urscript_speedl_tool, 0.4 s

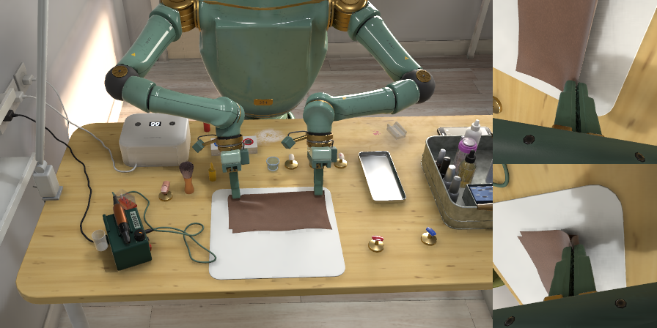R -46 972 1005, 10 89 -44, -1 45 89, 2. L 170 973 1014, 0 89 -45, -1 45 89, 2. Base. Camera 1753, -1 66 76, 100 2 0

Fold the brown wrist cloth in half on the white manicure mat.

speedl(in_tool([0.001, 0.001, -0.001, 0.00, -0.01, 0.00]), a=5) # right
rq_move(172) # right
speedl(in_tool([-0.001, 0.001, -0.001, 0.00, 0.01, 0.00]), a=5) # left
rq_move(168) # left
set_base([0.000, 0.000, 0.000])
